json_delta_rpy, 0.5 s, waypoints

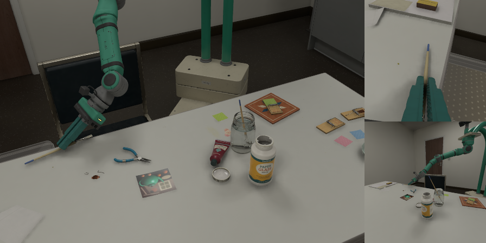R 935 -121 26, 68 -45 -57, -56 -83 0, 7. Camera 1669 640 823, -74 -32 -60, -37 93 -4

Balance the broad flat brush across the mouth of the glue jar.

{"arm": {"position": {"x": -0.4, "y": -1.1, "z": 36.6}, "rotation": {"roll": 0.0, "pitch": 0.0, "yaw": -0.1}, "grip": 0.00}}
